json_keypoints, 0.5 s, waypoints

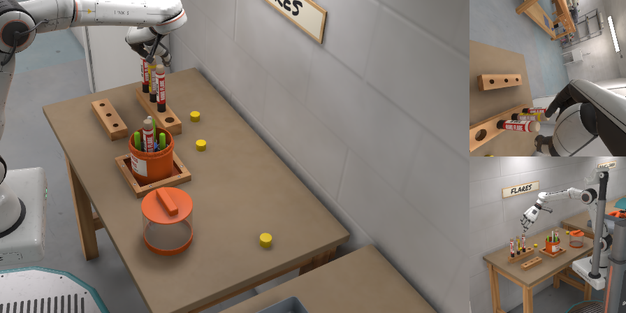R 535 414 252, 36 38 -85, -74 67 -2, 27, tips 21 33 176, 22 100 178, 9 61 105, -14 57 93, -31 56 84. Camera 409 -1141 1192, 18 74 -65, 98 -20 5
{"arm": {"points": [491.8, 368.6, 354.8, 552.2, 398.2, 252.8, 517.6, 429.3, 252.0], "thumb": [21.3, 33.1, 176.5], "index": [21.9, 100.2, 178.4], "middle": [8.7, 61.5, 105.1], "ring": [-14.0, 57.1, 93.4], "little": [-30.6, 55.7, 84.3]}}

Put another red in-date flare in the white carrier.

{"arm": {"points": [495.8, 385.3, 348.8, 557.0, 416.3, 247.6, 522.0, 447.7, 247.0], "thumb": [21.4, 32.8, 176.5], "index": [21.7, 99.6, 178.3], "middle": [8.6, 61.6, 105.3], "ring": [-14.1, 56.4, 92.7], "little": [-30.4, 56.0, 84.4]}}
